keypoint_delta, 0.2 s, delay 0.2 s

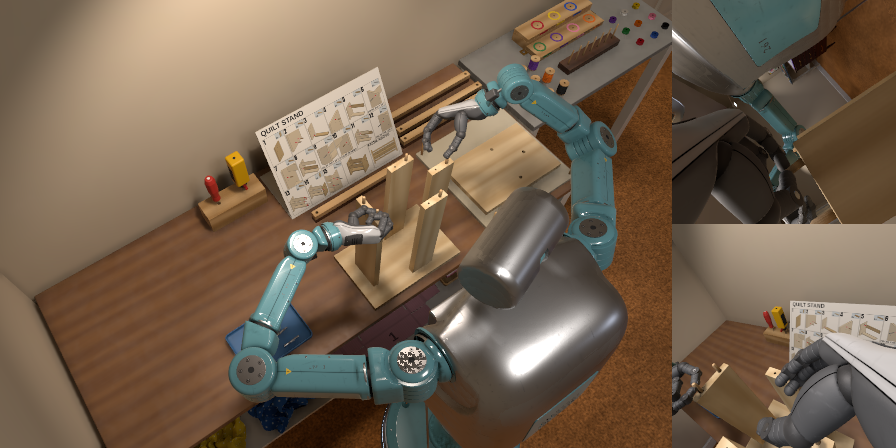R 215 1144 876, -39 58 -71, -73 27 62, 38, tips 15 20 124, 21 74 125, 4 73 125. L 76 1196 746, 42 18 89, -91 3 42, 0, tips 19 -38 106, 20 -54 108, 6 -45 63. Base. Camera 2397, -2 86 51, 100 2 0

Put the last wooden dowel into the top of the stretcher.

R500500500503499497497501503t500499500m500500500 L500503498t502490496i501511492m500500500 B500500500
